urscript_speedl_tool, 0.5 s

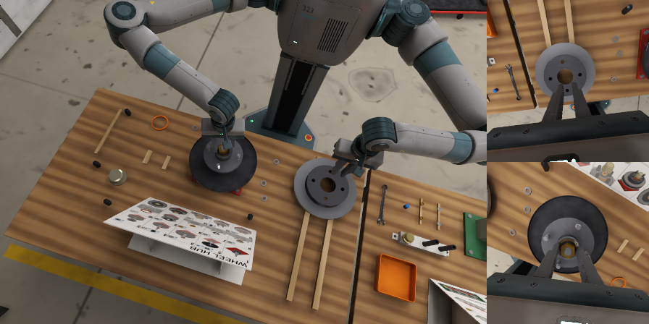R -16 879 427, 0 100 1, -100 0 -2, 42. L 372 841 334, 0 100 0, -96 0 29, 20. Base. Camera 1044, 6 92 39, 100 -6 0

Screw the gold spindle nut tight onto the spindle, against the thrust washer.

speedl(in_tool([0.000, 0.000, 0.000, 0.00, 0.00, -0.05]), a=5) # right
rq_move(255) # right
speedl(in_tool([0.000, 0.000, 0.000, 0.00, 0.00, 0.00]), a=5) # left
rq_move(216) # left
set_base([0.000, 0.000, 0.000])
